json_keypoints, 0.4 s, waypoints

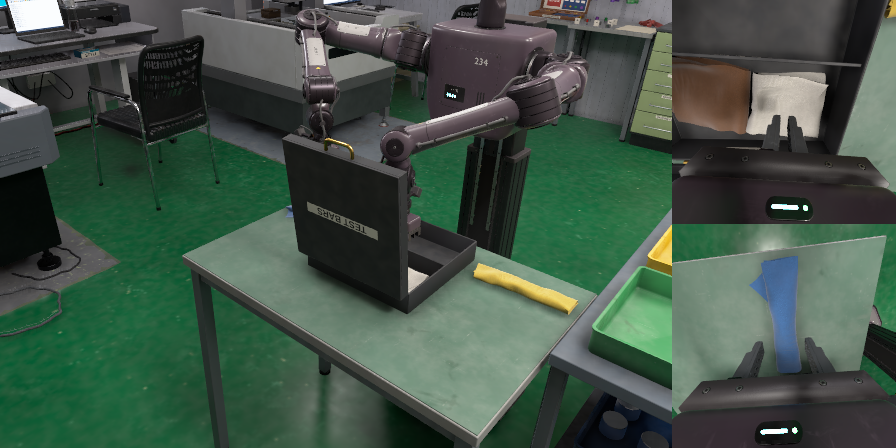R 408 -279 105, 0 0 -100, -100 1 0, 59. L 518 71 73, 1 5 -100, 1 100 5, 10. Base. Camera 1467 732 797, -65 -58 -48, -67 74 1
{"right": {"points": [408.4, -278.8, 224.7, 447.5, -279.1, 104.6, 368.8, -278.1, 104.8]}, "left": {"points": [517.1, 65.7, 193.4, 518.5, 86.1, 74.2, 518.2, 56.1, 72.8]}, "base": [0.0, 0.0, 0.000]}

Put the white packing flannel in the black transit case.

{"right": {"points": [408.4, -278.6, 224.7, 447.6, -279.0, 104.7, 368.9, -278.1, 104.8]}, "left": {"points": [521.9, 100.1, 194.4, 522.4, 113.5, 74.4, 522.2, 86.5, 74.5]}, "base": [-0.1, 0.0, 0.000]}
